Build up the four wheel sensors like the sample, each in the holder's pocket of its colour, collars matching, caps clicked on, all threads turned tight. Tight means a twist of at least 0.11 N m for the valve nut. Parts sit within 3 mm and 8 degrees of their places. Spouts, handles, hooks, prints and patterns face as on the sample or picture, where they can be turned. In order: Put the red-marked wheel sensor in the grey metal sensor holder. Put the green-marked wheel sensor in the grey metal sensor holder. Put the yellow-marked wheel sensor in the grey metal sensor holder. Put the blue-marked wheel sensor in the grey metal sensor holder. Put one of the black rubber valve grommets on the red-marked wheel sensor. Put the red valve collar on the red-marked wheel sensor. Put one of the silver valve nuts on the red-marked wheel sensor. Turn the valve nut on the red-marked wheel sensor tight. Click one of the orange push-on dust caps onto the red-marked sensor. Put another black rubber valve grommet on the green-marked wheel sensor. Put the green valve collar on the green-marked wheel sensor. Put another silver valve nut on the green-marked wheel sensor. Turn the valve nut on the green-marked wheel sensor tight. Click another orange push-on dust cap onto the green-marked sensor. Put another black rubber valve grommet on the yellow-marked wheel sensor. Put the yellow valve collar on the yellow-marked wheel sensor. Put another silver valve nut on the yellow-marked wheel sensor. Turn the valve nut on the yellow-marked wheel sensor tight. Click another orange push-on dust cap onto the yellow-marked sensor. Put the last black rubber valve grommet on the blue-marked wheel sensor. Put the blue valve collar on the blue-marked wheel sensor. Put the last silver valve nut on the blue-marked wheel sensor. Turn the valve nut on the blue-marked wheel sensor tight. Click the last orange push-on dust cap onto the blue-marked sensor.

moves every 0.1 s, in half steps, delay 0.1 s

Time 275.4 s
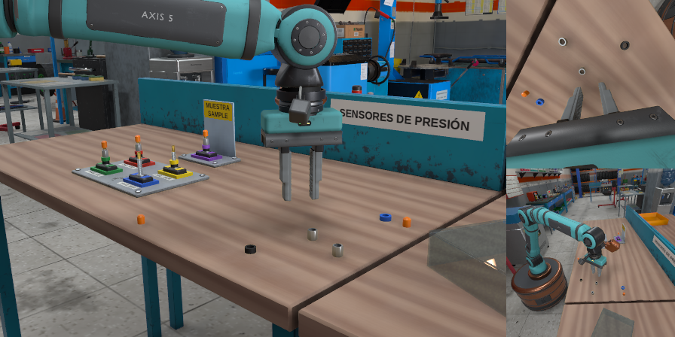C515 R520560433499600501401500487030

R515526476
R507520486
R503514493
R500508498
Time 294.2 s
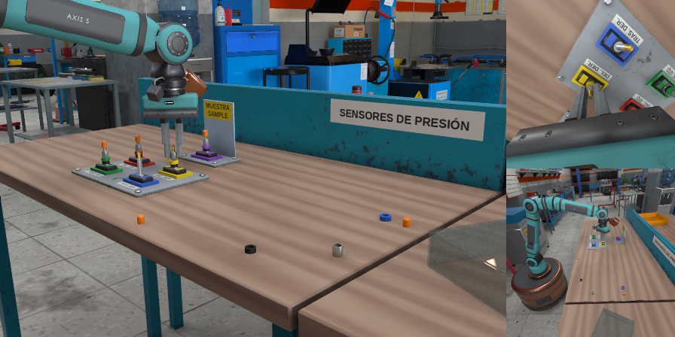C515 R458562519499600500400499506014

R497498496500634498500
R498498498500632498500
R498498498500632500500
R498498498498632500500
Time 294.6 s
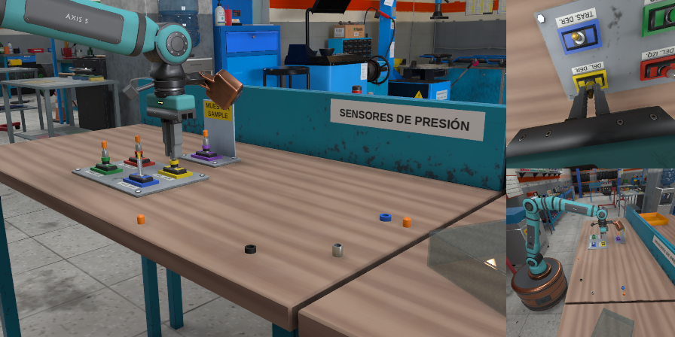C515 R458562519500600501437500578014

R498498498498634500500
R500498498498634500500
R499498496500634500500
R499498496500634500500
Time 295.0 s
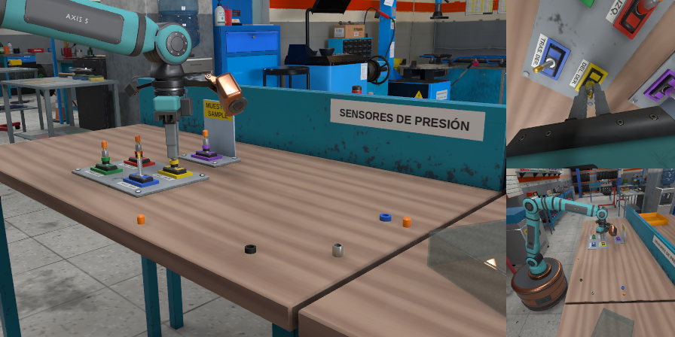C515 R458562519500600500514500599014

R497498496500634500500
R498498498500632502500
R498498498500632502500
R498498498500632502500
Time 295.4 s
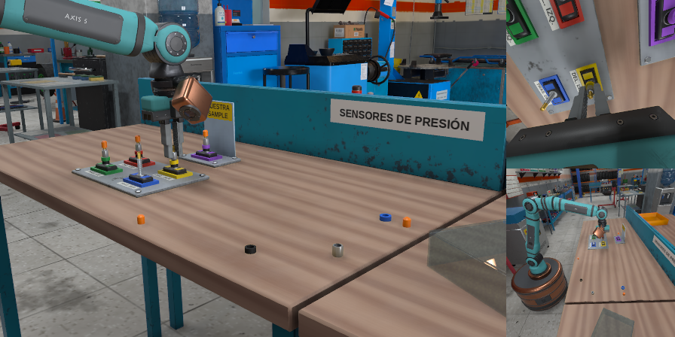C515 R458562519501600501582499557014

R500498498498634502500
R500498498500634502500
R500498498500634502500
R497498496500608502500
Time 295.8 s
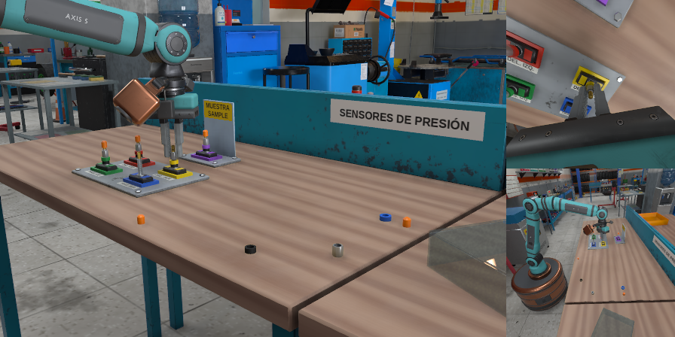C515 R458562519500600500598500479014

R497498496500564502500
hold
R500498498500506500500
hold
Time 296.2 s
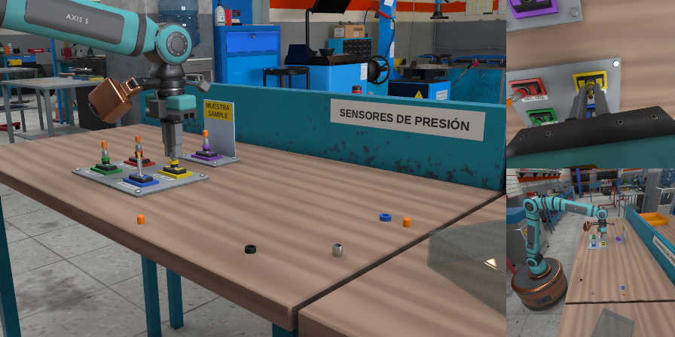C515 R458562519500600500576500435014

hold
hold
R497498496500500500510
R497498496500500500508
